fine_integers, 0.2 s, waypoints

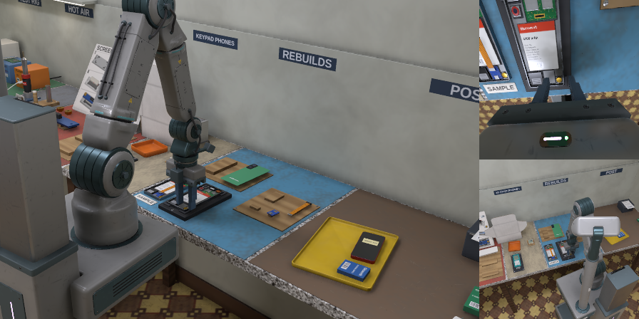R 361 -2 39, 0 0 -100, -14 -99 0, 38. Base. Camera -716 -830 771, 78 48 -40, 53 -85 3
36091,-181,3945,31307,-2213,-24,3754,0,0,0

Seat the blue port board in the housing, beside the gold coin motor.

36958,-1551,6139,31296,-2350,-24,3770,0,0,0
